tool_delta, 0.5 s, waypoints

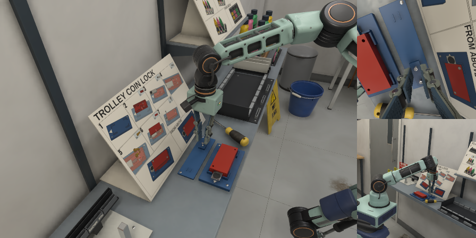R 66 560 625, -1 100 0, -85 -1 53, 18. Camera 615, -2 61 79, 100 3 0

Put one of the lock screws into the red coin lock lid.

R501499514500500500500
